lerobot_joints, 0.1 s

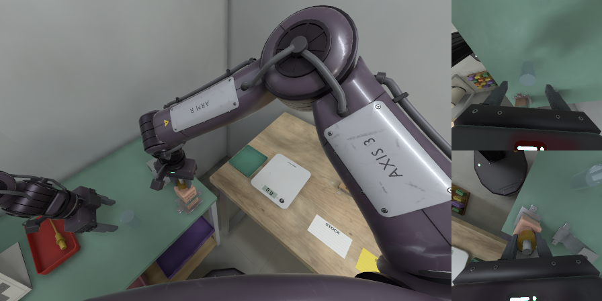R joints 115 -18 -128 82 -47 30 -153, 434 121 119, 0 0 -100, 24 97 0, 35. L joints -39 75 30 120 -74 0 42, 352 341 94, 13 -32 -94, 93 38 0, 80. Torso joints 822. Base. Camera 131 -2 648, 64 -5 -77, -8 -100 0
{"right_j1.pos": 115.3, "right_j2.pos": -17.6, "right_j3.pos": -127.6, "right_j4.pos": 81.7, "right_j5.pos": -47.4, "right_j6.pos": 29.7, "right_j7.pos": -153.5, "right_grip.pos": 32, "left_j1.pos": -39.1, "left_j2.pos": 75.2, "left_j3.pos": 30.2, "left_j4.pos": 120.2, "left_j5.pos": -73.6, "left_j6.pos": -0.1, "left_j7.pos": 41.8, "left_grip.pos": 73, "t1.pos": 822.0, "forward.pos": 0.0, "left.pos": 0.0, "turn_left.pos": 0.0}

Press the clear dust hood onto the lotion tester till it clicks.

{"right_j1.pos": 111.5, "right_j2.pos": -15.7, "right_j3.pos": -123.5, "right_j4.pos": 79.9, "right_j5.pos": -54.0, "right_j6.pos": 26.9, "right_j7.pos": -139.3, "right_grip.pos": 23, "left_j1.pos": -38.1, "left_j2.pos": 79.3, "left_j3.pos": 23.3, "left_j4.pos": 118.9, "left_j5.pos": -66.7, "left_j6.pos": -0.2, "left_j7.pos": 42.5, "left_grip.pos": 73, "t1.pos": 821.9, "forward.pos": -0.1, "left.pos": -0.1, "turn_left.pos": 0.0}
